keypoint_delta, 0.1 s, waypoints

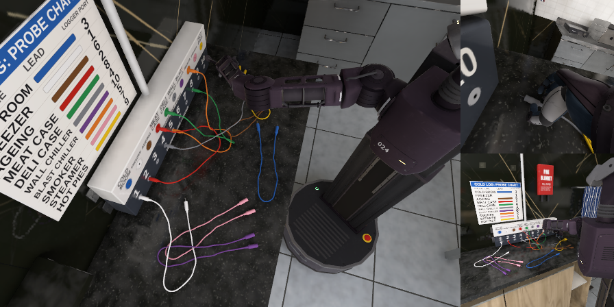R -56 891 923, -35 91 23, 54 0 84, 13, tips 14 21 91, 14 57 91, 6 36 63, -8 34 55, -18 33 50. Base. Camera 903, -3 87 50, 100 3 0

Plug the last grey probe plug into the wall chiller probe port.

R500511500500500499500500499t500500500i500499500m500500500r500500499l500500500 B500500500
